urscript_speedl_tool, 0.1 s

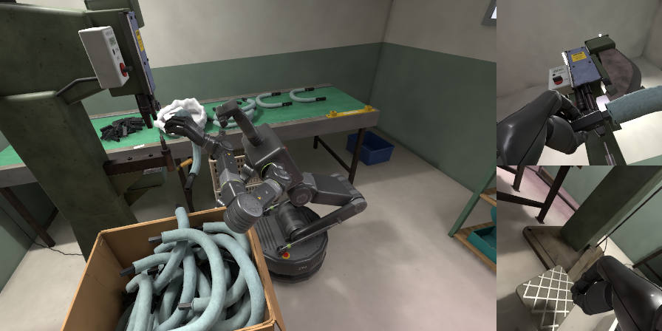R -346 1272 1052, -14 98 -11, -79 -17 -59, 0, tips 14 40 123, 21 49 125, 4 50 125, -13 51 122, -28 53 110. L -326 379 838, -98 3 19, 5 99 13, 14, tips 13 -31 124, 18 -60 124, 3 -62 125, -13 -64 121, -28 -58 109. Base. Camera 1494, -4 57 82, 100 7 0

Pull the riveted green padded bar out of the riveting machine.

speedl(in_tool([-0.001, 0.004, -0.030, 0.00, 0.00, 0.00]), a=5) # right
rq_move(255) # right
set_thumb([0.000, 0.000, 0.000]) # right
set_index([0.000, 0.000, 0.000]) # right
set_middle([0.000, 0.000, 0.000]) # right
set_ring([0.000, 0.000, 0.000]) # right
set_little([0.000, 0.000, 0.000]) # right
speedl(in_tool([0.028, -0.008, -0.098, 0.00, 0.00, 0.00]), a=5) # left
rq_move(255) # left
set_thumb([0.000, 0.000, 0.000]) # left
set_index([0.000, 0.000, 0.000]) # left
set_middle([0.000, 0.000, 0.000]) # left
set_ring([0.000, 0.000, 0.000]) # left
set_little([0.000, 0.000, 0.000]) # left
set_base([0.000, 0.000, 0.00])
